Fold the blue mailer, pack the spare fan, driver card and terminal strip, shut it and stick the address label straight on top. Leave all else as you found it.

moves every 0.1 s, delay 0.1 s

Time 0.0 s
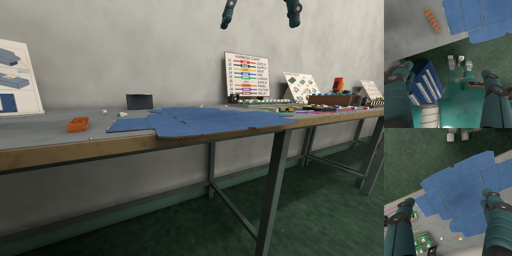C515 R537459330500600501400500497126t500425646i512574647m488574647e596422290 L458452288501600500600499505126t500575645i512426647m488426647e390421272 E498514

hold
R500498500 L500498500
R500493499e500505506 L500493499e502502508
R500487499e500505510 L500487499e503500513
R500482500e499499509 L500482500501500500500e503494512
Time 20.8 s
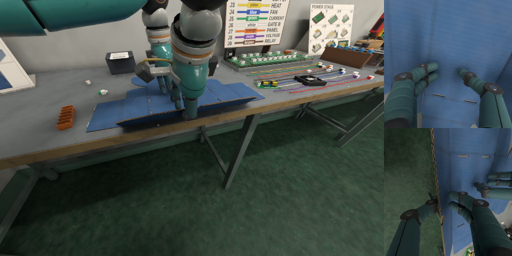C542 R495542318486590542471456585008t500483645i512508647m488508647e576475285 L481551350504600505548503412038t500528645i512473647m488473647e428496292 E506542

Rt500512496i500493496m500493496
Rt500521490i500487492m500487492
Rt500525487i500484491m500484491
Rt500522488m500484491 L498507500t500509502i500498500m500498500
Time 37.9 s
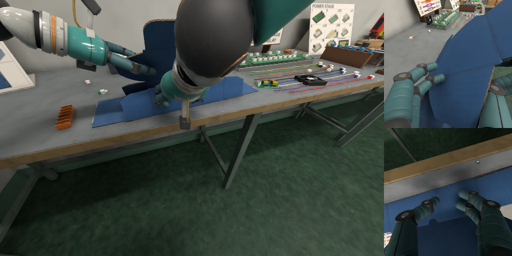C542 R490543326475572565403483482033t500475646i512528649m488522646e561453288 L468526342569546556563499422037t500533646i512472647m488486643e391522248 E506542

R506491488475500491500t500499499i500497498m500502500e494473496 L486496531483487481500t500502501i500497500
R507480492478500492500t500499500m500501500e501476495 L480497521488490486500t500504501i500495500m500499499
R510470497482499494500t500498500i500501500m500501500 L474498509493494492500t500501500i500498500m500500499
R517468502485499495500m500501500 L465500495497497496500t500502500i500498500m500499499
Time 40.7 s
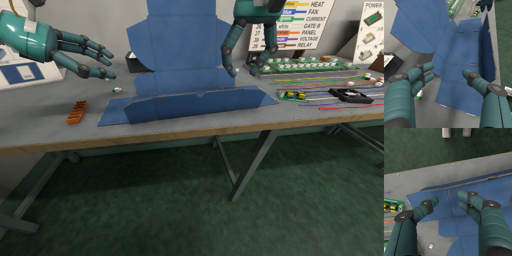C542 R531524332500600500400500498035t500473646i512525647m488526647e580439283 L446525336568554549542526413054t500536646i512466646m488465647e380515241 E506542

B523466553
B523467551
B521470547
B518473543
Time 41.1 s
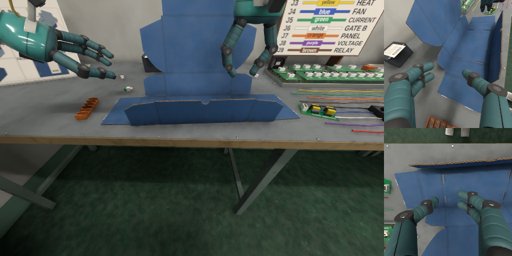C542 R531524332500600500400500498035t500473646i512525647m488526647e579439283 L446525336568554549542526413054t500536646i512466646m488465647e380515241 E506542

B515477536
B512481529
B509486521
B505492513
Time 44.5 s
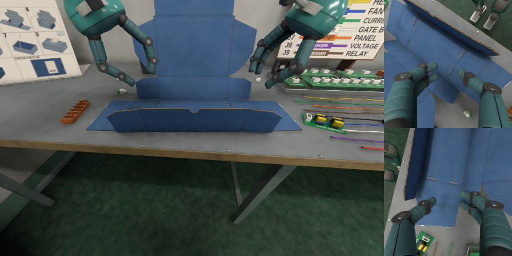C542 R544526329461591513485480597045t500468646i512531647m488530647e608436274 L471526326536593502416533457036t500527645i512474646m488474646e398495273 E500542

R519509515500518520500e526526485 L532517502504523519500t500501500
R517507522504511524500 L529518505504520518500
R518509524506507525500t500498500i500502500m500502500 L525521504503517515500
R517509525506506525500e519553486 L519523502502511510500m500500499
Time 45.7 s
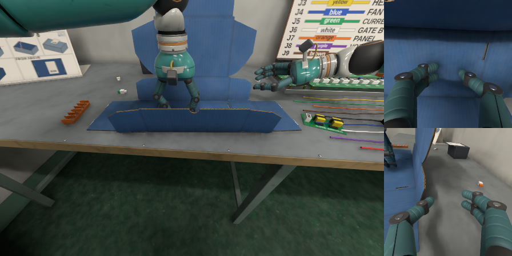C542 R558542362417538541536481591053t500464646i512534647m488534647e612493268 L490551328500600501400500500036t500528645i512475646m488474646e428495286 E500542

Lt500499500i500500501m500500501
Lt500495499i500502500m500503500
Lt500491498i500505499m500505499
Lt500489498i500506499m500506499
L498511500500500500500
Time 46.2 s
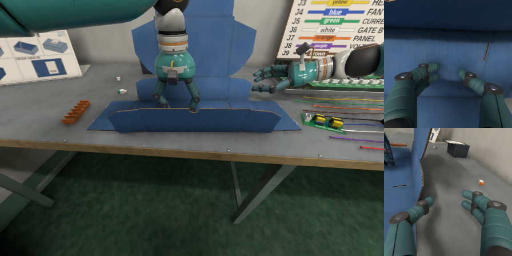C542 R557543362417538541536481591053t500464646i512534647m488534647e610494269 L490551328500600500400500500036t500528645i512476645m488475645e429495286 E500542

hold
Lt500493499
Lt500496500i500500501m500500501
Lt500498500i500499501m500499501
Lt500499501i500498502m500498502
R500499502 Lt500500501i500497501m500497501
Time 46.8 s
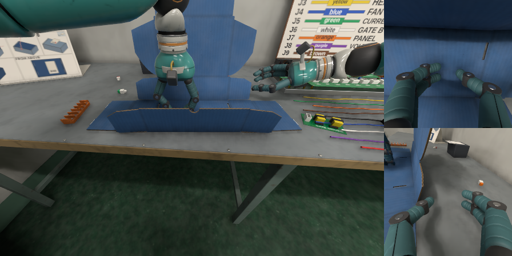C542 R557543362417538541536480591053t500464646i512534647m488534647e611494269 L490552328499600501400499500027t500524644i512479645m488479645e428495286 E500542

L499511499t500501501
R500500502 Li500496501m500496501
Lt500502501
Li500496502
R498501501 Lm500496502
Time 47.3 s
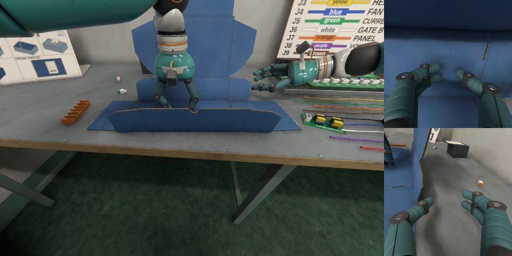C542 R557542362417538541536480591053t500464646i512534647m488534647e610494269 L490552328499600501400499500028t500523644i512479644m488479645e428495286 E500542

R488502501 Lt500503502
R476504500e495510498
R475502495499500500500e500513493
R479499488e507509488
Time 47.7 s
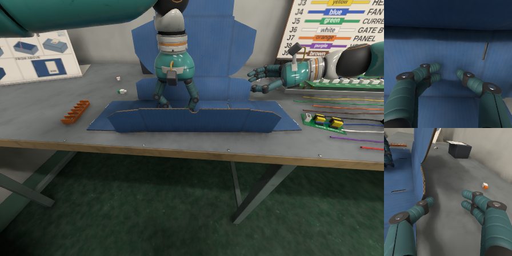C542 R551543362417538541536481591053t500464646i512534647m488534647e609496269 L490552328500600501400500500028t500524644i512479645m488479645e428495286 E500542

R484497481498501502500e514507482
R486495477496502503500e515507479
R483497478495499505500
R478497483495494507500
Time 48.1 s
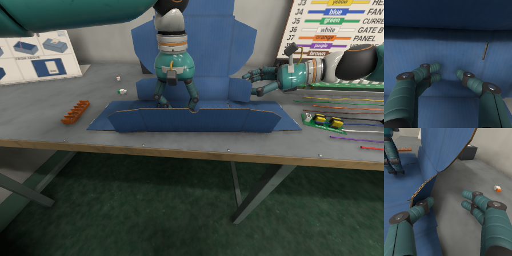C542 R544542353417538540537485592053t500464646i512534647m488534647e614499262 L490552328499600501400499500027t500524644i512479645m488479645e428495286 E500542

R474501490496490507500
R473502497499488506500t500501500i500499500m500499500
R476503500502491504500t500504499i500497499m500497499
R482503500503495502500t500507499i500494499m500494499
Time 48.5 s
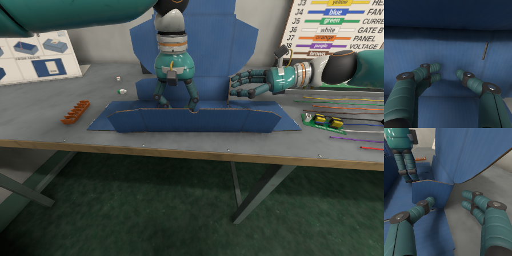C542 R533542348409531526525492596051t500466645i512534647m488534647e609504263 L490552328499600501400499500027t500524644i512479645m488479645e428495286 E500542

R489503500502498501500t500512497i500490498m500490498
R492502500502499501500t500512497i500490498m500489498
R494503500t500513497i500489498m500489498
R495502499502500500500t500511497i500490498m500491498
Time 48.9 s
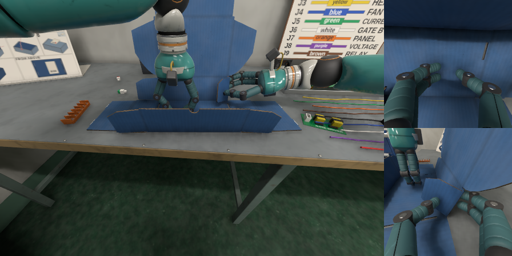C542 R528542348407529524522488597030t500478643i512526645m488524645e605506265 L490552328499600501400499500027t500524644i512479645m488479645e428495286 E500542

R495502499t500508499
R495503499501499500500t500508499i500490499m500493499
R495503499501499501500i500491499m500494500
R496503499502500501500t500505499i500491499m500495500
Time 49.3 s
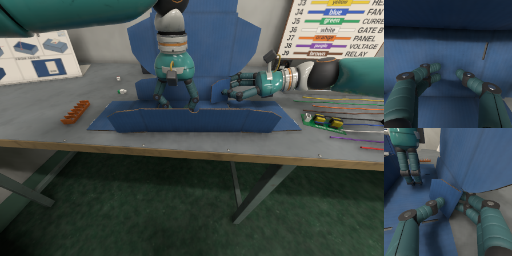C542 R526543347407528524521486597013t500487641i512519644m488515643e604507265 L490552328499600501400499500027t500524644i512479645m488479645e428495286 E500542

R496503500
R496503500501499500500t500503500i500493499m500496500
R496502500
R496502500t500502500m500496499
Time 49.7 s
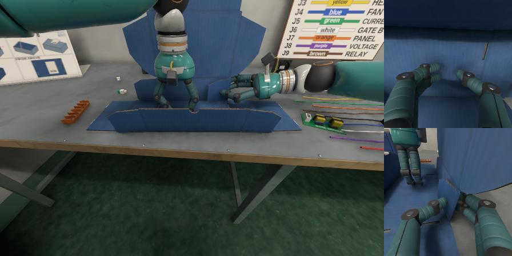C542 R525544346407527524521485597005t500491641i512515644m488512644e603509264 L490552328499600501400499500027t500524644i512479645m488479645e428495286 E500542

R496503499t500503499i500494498m500495498
R496503499t500503499
R495503500t500506499i500492498m500493498
R496504500t500504500i500494499m500494499
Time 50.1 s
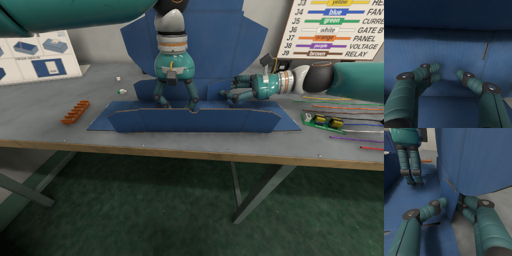C542 R524544346407527524521484597003t500492641i512513644m488511644e603509264 L490552328499600501400499500027t500524644i512479645m488479645e428495286 E500542

R502503500500500499500t500501500i500498500m500498500
R509501501t500499500i500500499m500500499e507495500
R518500500t500498499i500501499m500501499
R526498499500500499500t500501499i500498499m500498499
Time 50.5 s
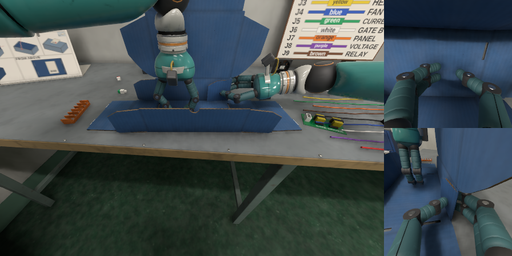C542 R526544346407527524520484597004t500491641i512514645m488512644e604508264 L490551328500600501400500500027t500523644i512479645m488479645e428495286 E500542

R531496494t500500499i500499499m500499499e515498487
R534494489t500497500i500502500m500502500e518499482
R535494482499500499500t500484503i500513501m500514502
R534493476t500490504i500506502m500507502
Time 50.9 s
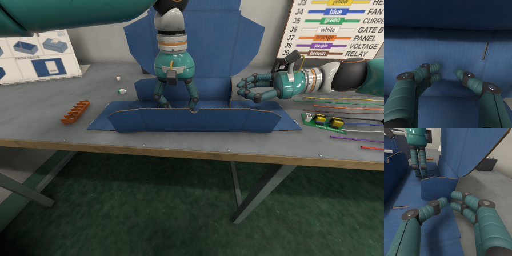C542 R540542342407528524520484597007t500490641i512515644m488513644e611507259 L490551328500600501400500500027t500523644i512479645m488479645e428495286 E500542

R531495470498498498500t500484504i500512502m500514502
R528496465497496496500t500493502i500504501m500506501
R525497462497495494500t500489501i500509501m500510501
R522499461497495494500t500496500i500503500m500503500e524478475
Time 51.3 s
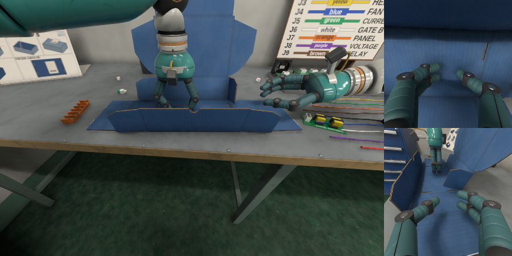C542 R554540326409535520515486598036t500474645i512526646m488526646e626500244 L490551328500600501400500500027t500523644i512479645m488479645e428495286 E500542

R516500460497495496500t500493500i500506500m500506500e521479475
R509501458496496497500t500497500i500503500m500503500e518482474
R501503456496496498500t500496500i500504500m500505500e515485474
R495503456497497499500t500497500i500503500e513485474
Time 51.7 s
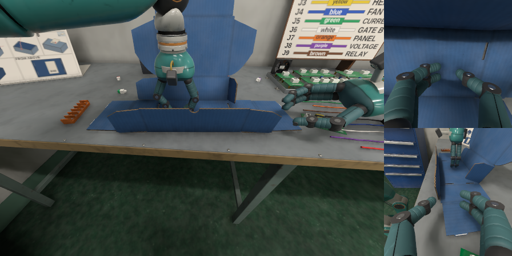C542 R559540309410541513510489599046t500468645i512531647m488531646e633493236 L490551328500600501400500500027t500523644i512479645m488479645e428495286 E500542

R492504458497497500500e510488477
R489505462497497500500e507491482
R484506473
R478507484499499500500
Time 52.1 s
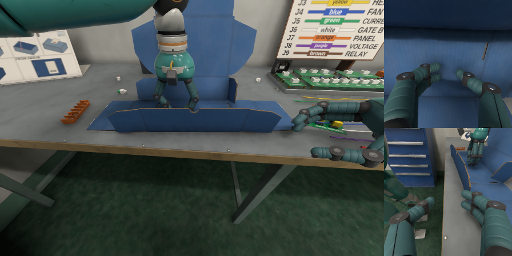C542 R554542291410542508506493600050t500466645i512533647m488533646e637487226 L490551328500600501400500500027t500523644i512479645m488479645e428495286 E500542

R473508494
R472509500
R480506502
hold
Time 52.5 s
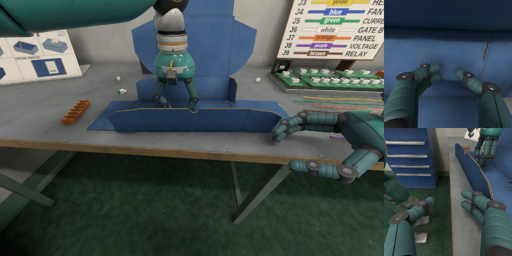C542 R543545288409542507505493600050t500466645i512533647m488533646e636491227 L490551328500600501400500500027t500523644i512479645m488479645e428495286 E500542

hold
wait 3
R501502501
hold
hold
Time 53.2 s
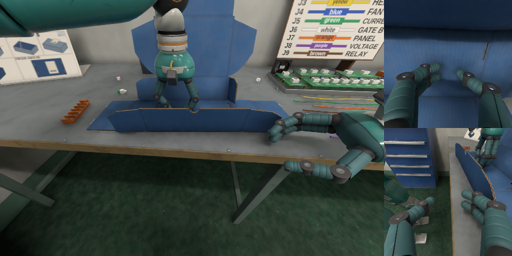C542 R543545289410542508505493600050t500466645i512533647m488533646e635492228 L490551328500600501400500500027t500523644i512479645m488479645e428495286 E500542

hold
R501503516
R502504531500499500500
R500504536501496500500e486512529
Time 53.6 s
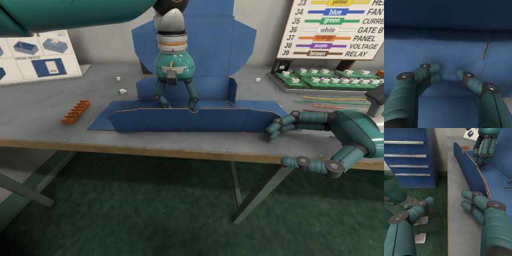C542 R543546293410542508505493600050t500466645i512533647m488533646e635493229 L490551328500600501400500500027t500523644i512479645m488479645e428495286 E500542

R495504535503493499500
R488504531506490499500i500501500
R481504525508488500500
R477503518507490501500i500502500
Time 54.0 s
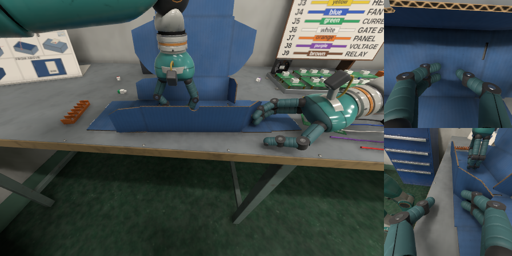C542 R540547306409542499493487599050t500466645i512532646m488533646e627499242 L490552328499600501400499500027t500523644i512479645m488479645e428495286 E500542

R475502511505493501500i500501500
R479501505503496501500t500503500i500498500m500497500
R483500502502498501500t500507499i500495500m500494500
R488500500501500501500t500512498i500491499m500491499
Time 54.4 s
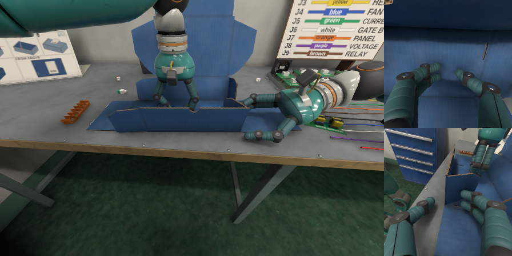C542 R531548310409541494484480597048t500467645i512531646m488532646e620504250 L490552328500600501400500500027t500523644i512479645m488479645e428495286 E500542

R491500500500501501500t500513497i500490498m500490498
R493500500500502501500t500504499i500496499m500496499
R493500499500502501500t500497501i500501500m500502500
R493500498499502501500i500503501m500504501
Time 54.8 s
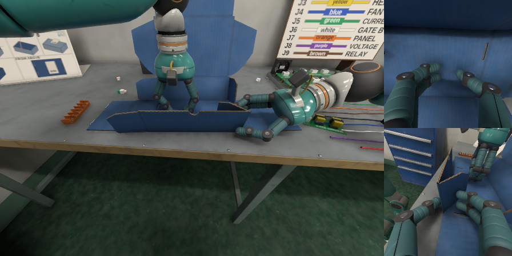C542 R527547309408539496487479597030t500477643i512524645m488524645e618506250 L490552328499600501400499500027t500523644i512479645m488479645e428495286 E500542

R493500498498503501500e502499498
R494500498498504501500e503498498
R494500499498504501500t500503500i500497500m500497500
R495500499498503501500
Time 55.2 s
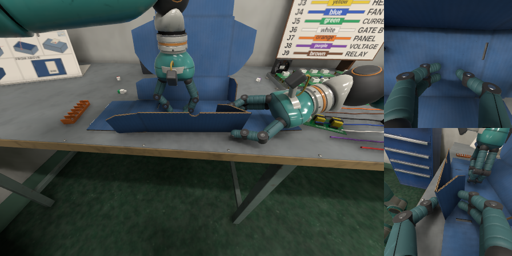C542 R524547308407538499491481598036t500473644i512526645m488527646e619506249 L490552328499600501400499500027t500523644i512479645m488479645e428495286 E500542

R495500499498501501500
R496501499498501502500t500502500i500496500m500497500
R496501499498501502500t500502500m500497500
R497501499498501501500t500502500i500497500
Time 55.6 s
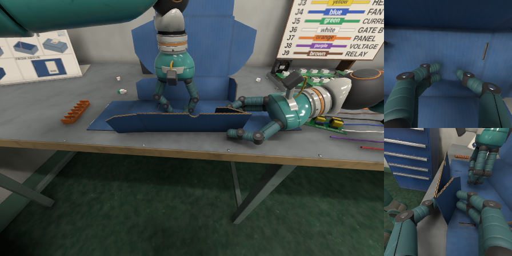C542 R522547308406535501494484598030t500477644i512523645m488523646e619507249 L490551328500600501400500500027t500523644i512479645m488479645e428495286 E500542

R498500500498500501500t500503500i500497500m500498500
R505501502498500500500i500497500m500498500
R513501504499500499500t500502500i500497500m500497500
R520500505500500498500t500502500i500497500
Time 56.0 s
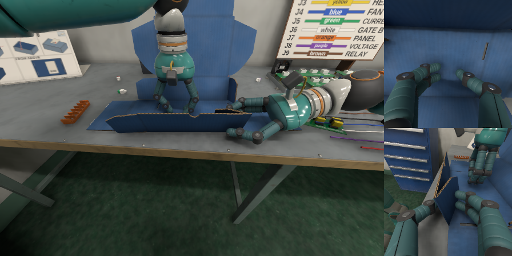C542 R523547308406535500495486599024t500480644i512521646m488521646e619507248 L490551328500600501400500500027t500523644i512479645m488479645e428495286 E500542

R523499506500500498500i500497500m500498500
R527499507t500499500i500499500m500499500
R530498508t500495501i500504501m500504501
R533492509t500491501i500509501m500509501
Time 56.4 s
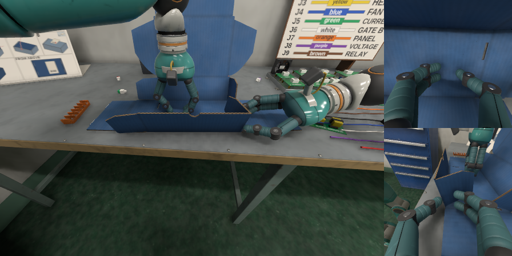C542 R534546310407537500495486599022t500480644i512519646m488519646e622505247 L490551328500600501400500500027t500523644i512479645m488479645e428495286 E500542

R534486509501499498500t500491501i500509501e511483498
R527482510507495492500e511475506
R516481512513491487500
R507488509509493490500
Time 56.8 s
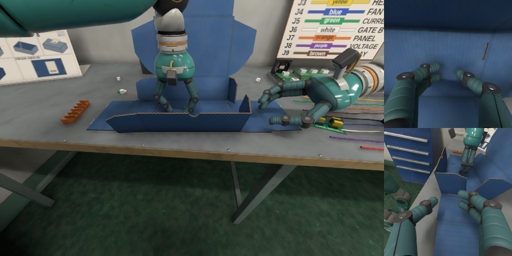C542 R547538314412547499486477596040t500471645i512528647m488528647e627495248 L490551328499600501400499500027t500524644i512479645m488479645e428495286 E500542

R502496504503498496500
hold
R500501501
R500499502501499499500i500499500m500499500 L499508499
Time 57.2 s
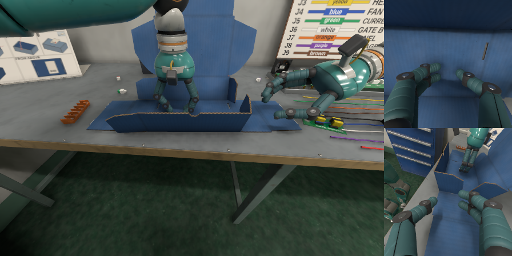C542 R547537315413550498484474595040t500471645i512528647m488528647e627493249 L490551328499600501400499500027t500524644i512479645m488479645e428495286 E500542

R498491508509494491500t500504499i500497499m500497499 L499495499
R495482514517488482500t500502500i500498500m500498500 L498480499499498499500t500503501
R491478515520484479500t500504499i500497499m500497499 L495471501499489497500m500497500
R486483512518481479500t500499500i500501500m500501500 L492475500498479495500t500502500i500497500m500497500
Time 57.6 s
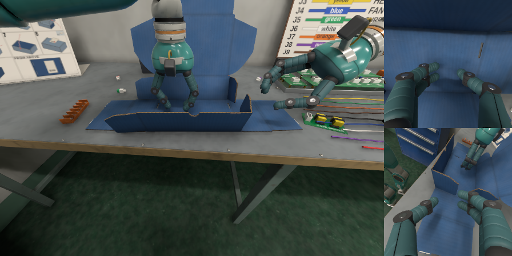C543 R546532319423564499467463587036t500473645i512526646m488526646e627488252 L489545328501600500400501497034t500526645i512476646m488476647e427493286 E500542

R480489511516479479500t500500501i500500501m500500501 L490484499497472493500t500502500
R475491510515477479500t500499501i500501501m500501501 L490488500497469492500t500503500i500497500m500497500
R472493508514477479500 L489491500497468493500
R471494507514477480500 L489491500497468493500t500502500i500498500m500498500
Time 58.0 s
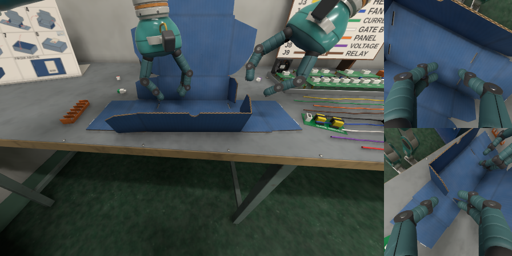C542 R538527323448585496431460560037t500473646i512526647m488526647e619480266 L486538328511599499411510456039t500528645i512473646m488473646e421493285 E500542

R469500507512476480500e460486536 L489490500497468492500
R466508507509475479500 L489490499497468492500t500502500i500498500m500498500
R464517507507475478500 L488491499497468493500
R464525505505476479500 L489492500497468493500t500502500i500498500m500498500
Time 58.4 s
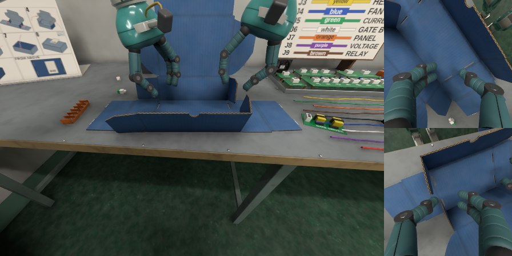C542 R525529326478597498405479524037t500473646i512526647m488526647e602474282 L481533327522598503443515419042t500530645i512471646m488471646e414497281 E500542

R471532503503482483500 L489491500497468492500
R479536502502488489500 L488491500497469491500i500498500
R489537501501494495500 L483493504498473488500t500501500m500499500
R496535500 L476497509500478483500t500502500i500498500m500498500
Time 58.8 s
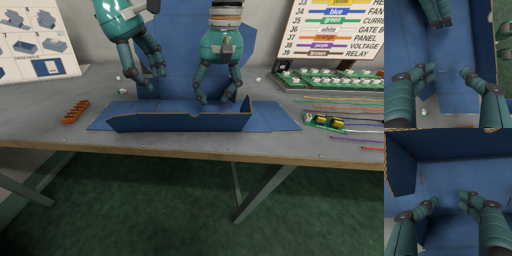C542 R514542328500600500400500500037t500473646i512526647m488526647e580477290 L476529328531594511487516402045t500532645i512469646m488470646e408501275 E500542

R499529499 L468502514502484476500
R499520499 L461504518505490470500t500502500i500498500m500498500
R501518499i500501500 L457507522508492468500
L457508525508492468500t500502500i500498500m500498500
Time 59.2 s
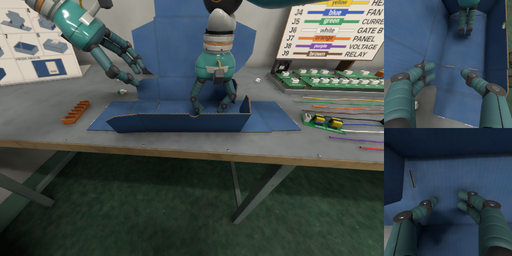C542 R513550329500600501400500500036t500472645i512525646m488524646e577482290 L462529335560576525516520403049t500533645i512468646m488468646e396510262 E500542

Rt500502500 L461509528508492468500
R502517499i500500501m500500501 L466511531508493471500t500502500i500498500m500498500
Rt500506499i500497500m500497500 L476516535505495482500
Rt500510498i500494499m500494499 L488518539
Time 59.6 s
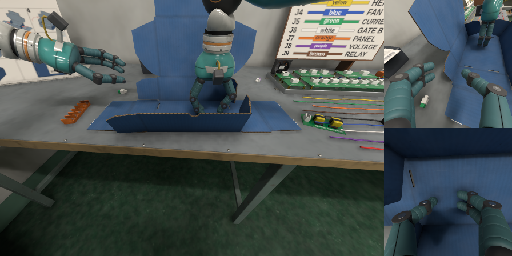C542 R513550329500600501400500500036t500471645i512524645m488524645e576482291 L445534349583539540536519408052t500535645i512466646m488466646e398521252 E500542

Rt500513497i500492499m500493499 L500522540
Rt500514497m500492499 L506524537
Rt500514497i500493499m500493499 L506516523500500501500
Rt500510499i500496500m500496500 L502505510
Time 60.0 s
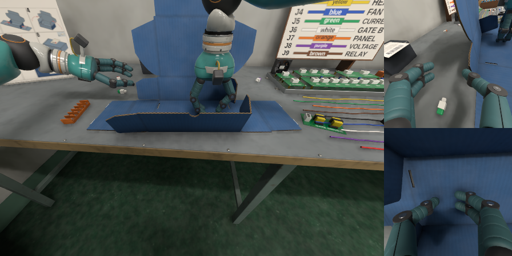C542 R513550329500600501400500499025t500477643i512519644m488520644e576482290 L446542361583538540536519408053t500536645i512465646m488466646e405516263 E500542

Rt500503500i500500501m500500501
Rt500498502i500503502m500502502 L500500501
Rt500496502i500504502m500504502
Rt500495502i500505502
